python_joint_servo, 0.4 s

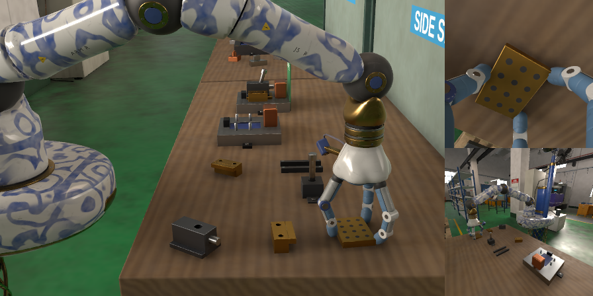R joints 12 63 25 60 -26 61 3, 666 -3 17, -1 0 -100, 99 16 -1, 67, tips 0 -42 150, 34 23 147, -35 22 146. Torso joints 535. Base. Camera 551 -791 449, -13 93 -35, 99 12 -5
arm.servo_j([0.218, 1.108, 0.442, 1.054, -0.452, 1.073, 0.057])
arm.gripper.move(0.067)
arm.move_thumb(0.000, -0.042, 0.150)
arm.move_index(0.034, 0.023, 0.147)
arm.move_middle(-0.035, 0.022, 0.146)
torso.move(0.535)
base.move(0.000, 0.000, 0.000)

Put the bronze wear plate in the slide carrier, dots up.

arm.servo_j([0.221, 1.096, 0.443, 1.068, -0.451, 1.062, 0.060])
arm.gripper.move(0.051)
arm.move_thumb(0.000, -0.022, 0.147)
arm.move_index(0.031, 0.006, 0.144)
arm.move_middle(-0.032, 0.006, 0.144)
